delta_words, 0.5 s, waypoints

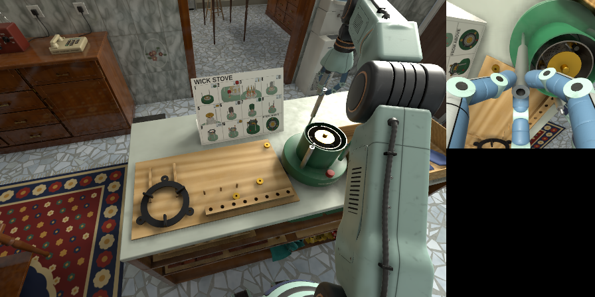R 363 413 620, -1 100 2, 19 2 -98, 11, tips 0 -13 145, 11 7 145, -12 7 145. Base. Head -12 50. Camera 1534, 0 77 64, 100 0 0

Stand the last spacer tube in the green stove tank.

R down 72 close 11t500515492i481492489m520488487
